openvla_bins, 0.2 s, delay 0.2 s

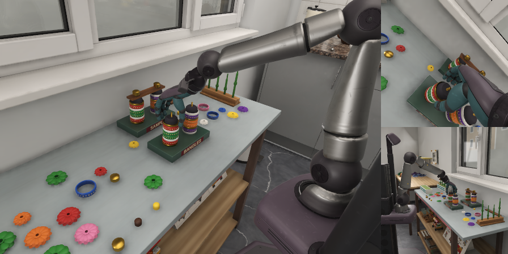R -68 -24 807, -8 84 53, -88 -31 36, 64, tips 15 7 125, 21 86 126, 4 86 126, -12 84 122, -28 88 109. Base. Camera 536, 8 -85 -53

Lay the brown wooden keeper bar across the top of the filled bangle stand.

129 120 123 128 128 128 171 128 129 128 128 128 128 128 128 128 128 128 128 128 128 128 128 128 128
